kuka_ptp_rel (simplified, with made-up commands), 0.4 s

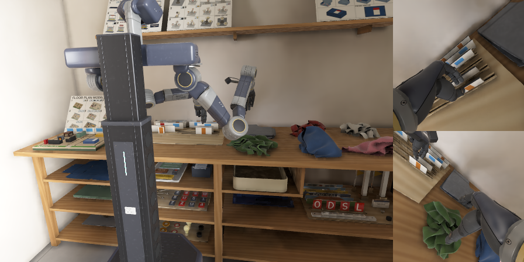R joints 94 47 -43 111 61 -103 -15, 352 -463 223, 0 0 -100, 100 0 0, 96, tips 15 -12 123, 21 106 124, 4 106 125, -13 107 122, -28 104 102. L joints -29 68 -55 38 17 -73 63, 579 -198 108, 0 0 -100, -100 3 0, 14, tips 15 -32 124, 24 -61 125, 6 -61 125, -10 -41 66, -22 -39 60. Torso joints 557. Base. Camera -1003 -441 477, 95 17 -26, 17 -98 -3

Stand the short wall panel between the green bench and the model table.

L: PTP_REL {A1 -1.31, A2 -0.94, A3 0.16, A4 -4.47, A5 -0.51, A6 4.32, A7 -0.10}
L: GRIP(14.1)
